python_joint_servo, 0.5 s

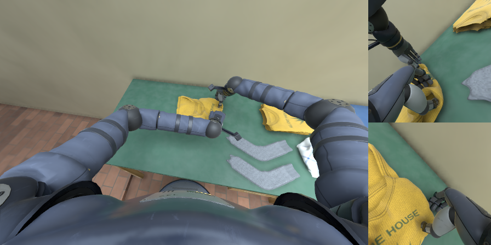R joints 72 34 -93 75 57 -53 50, 640 -184 825, -16 -1 -99, 99 7 -16, 37, tips 15 21 124, 21 73 125, 4 73 125, -13 73 122, -27 74 110. L joints 60 1 -99 89 9 -69 84, 484 -165 826, 20 -9 -97, -90 38 -22, 35, tips 15 -22 124, 21 -72 125, 4 -72 125, -12 -73 121, -28 -75 110. Torso joints 718. Base. Head 3 58. Camera 119 3 1414, 53 3 -85, 5 -100 0
right.servo_j([1.253, 0.594, -1.630, 1.315, 0.986, -0.925, 0.865])
right.gripper.move(0.037)
right.move_thumb(0.015, 0.021, 0.124)
right.move_index(0.021, 0.073, 0.125)
right.move_middle(0.004, 0.073, 0.125)
right.move_ring(-0.013, 0.073, 0.122)
right.move_little(-0.027, 0.074, 0.110)
left.servo_j([1.045, 0.018, -1.725, 1.556, 0.164, -1.205, 1.461])
left.gripper.move(0.035)
left.move_thumb(0.015, -0.022, 0.124)
left.move_index(0.021, -0.072, 0.125)
left.move_middle(0.004, -0.072, 0.125)
left.move_ring(-0.012, -0.073, 0.121)
left.move_little(-0.028, -0.075, 0.110)
torso.move(0.718)
base.move(0.000, 0.000, 0.000)
head.move(0.052, 1.014)

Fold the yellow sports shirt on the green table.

right.servo_j([1.330, 0.631, -1.632, 1.382, 1.041, -0.985, 0.856])
right.gripper.move(0.040)
right.move_thumb(0.015, 0.019, 0.124)
right.move_index(0.021, 0.074, 0.125)
right.move_middle(0.004, 0.074, 0.125)
right.move_ring(-0.013, 0.074, 0.122)
right.move_little(-0.028, 0.077, 0.110)
left.servo_j([1.095, 0.032, -1.674, 1.653, 0.226, -1.290, 1.424])
left.gripper.move(0.039)
left.move_thumb(0.015, -0.020, 0.124)
left.move_index(0.021, -0.075, 0.125)
left.move_middle(0.004, -0.074, 0.125)
left.move_ring(-0.012, -0.075, 0.121)
left.move_little(-0.028, -0.076, 0.109)
torso.move(0.717)
head.move(0.049, 1.014)
